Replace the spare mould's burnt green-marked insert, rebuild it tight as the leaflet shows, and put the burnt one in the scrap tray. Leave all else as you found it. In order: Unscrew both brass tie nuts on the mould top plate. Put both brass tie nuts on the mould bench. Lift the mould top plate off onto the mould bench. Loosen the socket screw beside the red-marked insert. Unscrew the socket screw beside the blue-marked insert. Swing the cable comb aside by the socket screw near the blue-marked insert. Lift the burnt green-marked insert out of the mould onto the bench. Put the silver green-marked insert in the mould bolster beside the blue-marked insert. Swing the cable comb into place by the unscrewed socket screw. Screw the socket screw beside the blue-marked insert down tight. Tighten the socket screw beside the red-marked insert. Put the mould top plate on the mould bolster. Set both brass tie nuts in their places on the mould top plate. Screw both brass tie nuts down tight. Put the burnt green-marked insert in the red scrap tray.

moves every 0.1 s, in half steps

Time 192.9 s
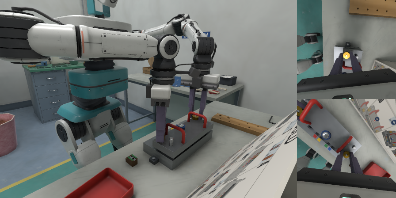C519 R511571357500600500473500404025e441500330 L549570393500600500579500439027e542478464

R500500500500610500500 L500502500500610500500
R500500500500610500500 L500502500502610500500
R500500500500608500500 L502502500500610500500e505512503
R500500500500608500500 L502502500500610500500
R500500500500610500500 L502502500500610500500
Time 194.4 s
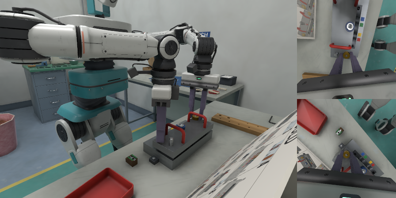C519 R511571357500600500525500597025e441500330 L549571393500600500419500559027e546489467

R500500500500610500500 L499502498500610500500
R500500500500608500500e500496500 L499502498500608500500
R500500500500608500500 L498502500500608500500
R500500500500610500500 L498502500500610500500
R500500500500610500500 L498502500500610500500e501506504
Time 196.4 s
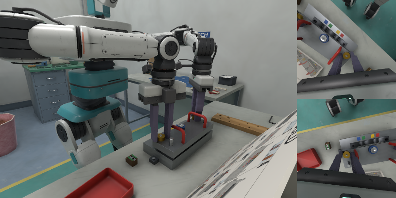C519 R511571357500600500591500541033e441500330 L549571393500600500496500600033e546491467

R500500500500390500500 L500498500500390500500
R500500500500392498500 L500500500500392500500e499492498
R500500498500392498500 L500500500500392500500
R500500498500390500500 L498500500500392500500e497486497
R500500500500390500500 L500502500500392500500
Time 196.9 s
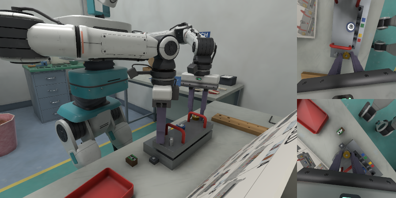C519 R511571356500600500500500600033e441500330 L549571393500600500408500539033e546488467

R500500500500392500500 L500500498500390500500
R500500500500392500500 L500500500500390500500e497488497
R500500500500390500500 L500500500500392500500
R500500500500390500500 L500498500500392500500
R500502500500392500500 L500500500500390500500e497490497
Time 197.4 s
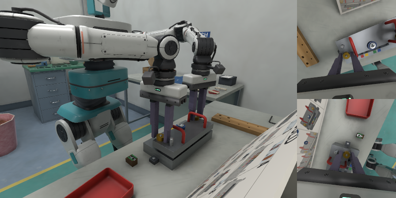C519 R511571356500600500414500551033e441500330 L549571393500600500420500440033e545486466

R500500500500392500500 L500500500500390500500
R500500500500390500500 L500500500500392500500e495486497
R500500500500390500500e502492500 L500500500500392500500
R500500500500392500500 L500500500500392500500
R500500500500392500500 L500500502498390500500
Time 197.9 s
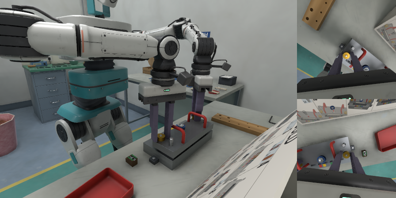C519 R511571356500600500412500452033e441499330 L549571393500600500511500401033e544482464

R500500500500390500500 L500500502498390500500e496484499
R500500500500390500500 L500500500500392502500
R500500500500392500500 L500500498500392502500e491484494
R500500500500392500500 L500500500500390500500
R500498500500398500467 L500498500500398500467
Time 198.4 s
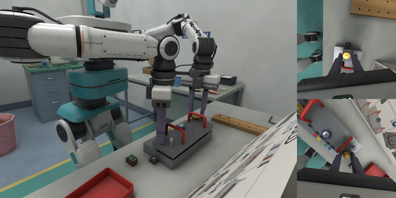C519 R511571356500600500496500400033e441500330 L549571393500600500591500459033e542478463

R500498500500434500500 L500500500500436500500
R500500500500472500500 L500500500500474500500
L500500500500492500500
hold
hold
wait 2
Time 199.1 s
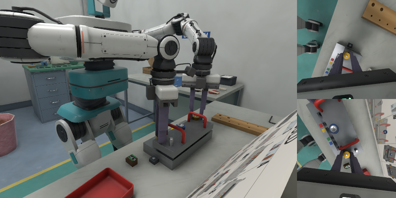C519 R511571357500600500517500401027e441500330 L549571393500600500598500479026e542478463

R500502500500546500500 L500500500500546500500e502502500
R500502500500592500500 L500500500500594500500
R500502500500608500500 L500500500500608500500
R500502498500610500500 L500500500500608500500e505510505
R500502498500610500500 L500500500500610500500
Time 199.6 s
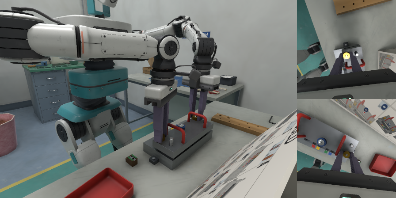C519 R511571357500600500454500411027e441500330 L549571393500600500564500424026e543480464

R500502498500608500500e502496500 L500500500500610500500
R500502498500608500500 L500500500500610500500
R500502498500610500500 L500500500500608500500
R500502498500610500500 L500500500500608500500e503510503
R500502498500610500500 L500500500500610500500
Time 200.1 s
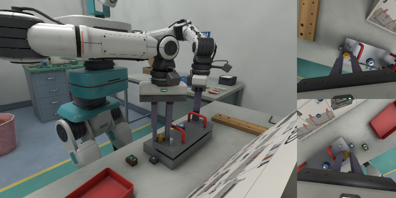C519 R511571357500600500400500495027e441500330 L549571393500600500467500406026e545484465

R500502498500610500500 L500500500500610500500
R499502498500610500500e500494500 L500500500500610500500e503508503
R499502498500608500500 L500500500500608500500
R499502498500608500500 L500500500500608500500
R499502498500610502500 L500500500500610500500e502508500
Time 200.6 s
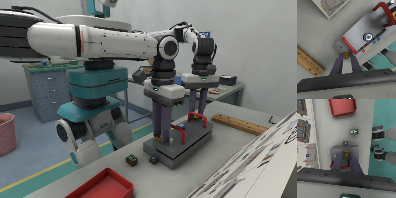C519 R511571357501600500453500588027e441499330 L549571393500600500400500491026e546488466

R498502500502610500500 L500500500500610500500
R498502500500610500500 L500500500500608500500
R498502500500610502500 L500500500500608500500e501506502
R498502500501610502500 L500500500500610500500
R498502500500608500500 L500500500500610500500
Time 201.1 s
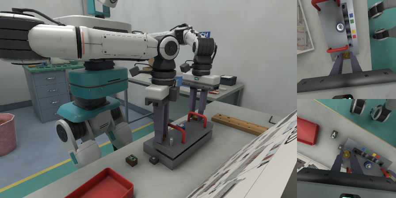C519 R511571357500600500553500585027e441500330 L549571393500600500442500581026e546490467

R498502500500608500500e500496500 L500500500500610500500e500504498
R498502500500610500500 L500500500500610500500
R500502500502610500500 L500500500500608500500
R500502500502608500500 L500500500500608500500e500506498
R500502500500608500500 L500500500500610500500
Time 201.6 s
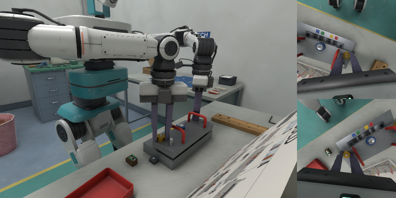C519 R511571357500600500600500498027e441500330 L549571393500600500540500592026e547492467

R500502500500610500500 L500500500500610500500
R500502500500610500500 L500500500500610500500e500506498
R500502500500602500510 L500500500500602500510
R500502500500566500506 L500500500500566500507
R500502500500520500500 L500500500500520500500
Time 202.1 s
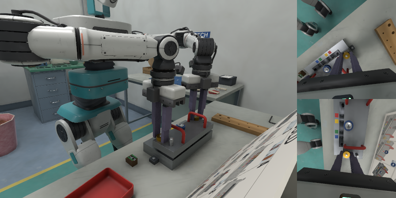C519 R511571357500600500560500420027e441501330 L549571393500600500597500525026e547494467

R500502500500462500500 L500500500500460500500e500492502
R502500500500414500500 L500500500500414500500
R502498500500392500500e502490500 L498500500500394500500
R500498500500390500500 L500500500500390500500e499492498
R500498500500390500500 L500500500500390500500
